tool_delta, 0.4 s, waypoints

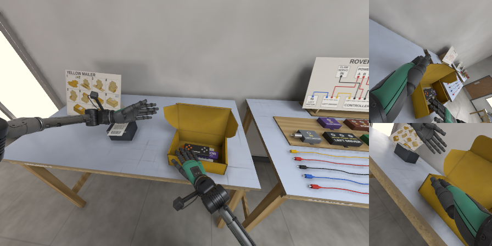R -8 547 310, -23 91 35, -30 -41 86, 30, tips 56 104 74, 27 144 96, 5 153 102, -18 145 98, -40 124 85. L -169 356 462, 90 7 -43, -43 -12 -90, 28, tips 55 -104 75, 27 -144 97, 5 -150 106, -18 -145 98, -40 -123 85. Base. Head 8 35. Camera 1344, -1 64 77, 100 1 0

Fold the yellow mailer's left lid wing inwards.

R500490516500500500499i499499501m500500500r500501496l500501499 L500500500t500500500i500500500m500497496r500500500l500500500 B500500500
